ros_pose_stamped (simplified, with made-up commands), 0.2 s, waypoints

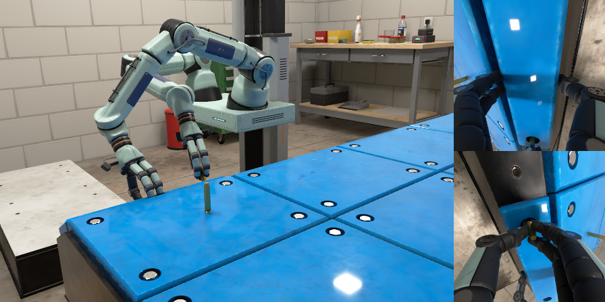R 464 413 46, 12 58 -81, 29 76 58, 0, tips 0 -13 176, 15 12 178, -15 7 177. L 665 432 12, -10 62 -78, -1 -79 -62, 103, tips 0 64 176, 15 -63 178, -15 -61 177. Camera 1140 1493 483, -57 -78 -28, -80 59 -3
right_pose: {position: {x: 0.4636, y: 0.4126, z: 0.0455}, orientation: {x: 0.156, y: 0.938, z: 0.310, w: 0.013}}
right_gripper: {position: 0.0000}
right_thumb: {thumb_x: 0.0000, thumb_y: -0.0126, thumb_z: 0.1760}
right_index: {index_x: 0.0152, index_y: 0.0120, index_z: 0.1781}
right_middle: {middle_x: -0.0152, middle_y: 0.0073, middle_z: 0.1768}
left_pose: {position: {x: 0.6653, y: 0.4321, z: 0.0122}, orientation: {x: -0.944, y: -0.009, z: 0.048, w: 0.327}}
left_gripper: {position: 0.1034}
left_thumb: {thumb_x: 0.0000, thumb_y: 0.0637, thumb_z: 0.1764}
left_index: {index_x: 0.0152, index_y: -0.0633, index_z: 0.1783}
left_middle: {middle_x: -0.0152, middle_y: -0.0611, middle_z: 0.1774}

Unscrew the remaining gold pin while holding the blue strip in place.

right_pose: {position: {x: 0.4647, y: 0.4121, z: 0.0453}, orientation: {x: -0.010, y: 0.951, z: 0.303, w: 0.067}}
right_thumb: {thumb_x: 0.0000, thumb_y: -0.0069, thumb_z: 0.1736}
right_index: {index_x: 0.0152, index_y: 0.0056, index_z: 0.1758}
right_middle: {middle_x: -0.0152, middle_y: 0.0046, middle_z: 0.1758}
left_pose: {position: {x: 0.6655, y: 0.4355, z: 0.0124}, orientation: {x: -0.943, y: -0.010, z: 0.047, w: 0.328}}
left_gripper: {position: 0.0880}
left_thumb: {thumb_x: 0.0000, thumb_y: 0.0520, thumb_z: 0.1773}
left_index: {index_x: 0.0152, index_y: -0.0610, index_z: 0.1785}
left_middle: {middle_x: -0.0152, middle_y: -0.0566, middle_z: 0.1779}
